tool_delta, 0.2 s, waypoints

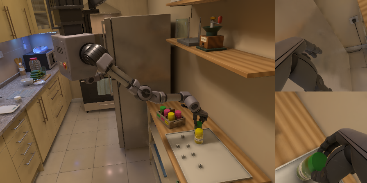R 381 739 1149, 0 100 0, 79 0 61, 41, tips 15 19 124, 23 75 125, 5 74 125, -11 40 60, -27 38 55. L -189 693 1894, 0 100 0, -80 0 -60, 96, tips 15 12 123, 26 -105 124, 5 -106 125, -16 -106 122, -40 -102 103. Base. Camera 1699, -2 38 92, 100 6 0

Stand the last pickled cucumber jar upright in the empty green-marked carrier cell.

R500500500500500500485t505542485i498477494m500477492r500501497l500501498 L500500500 B500500500
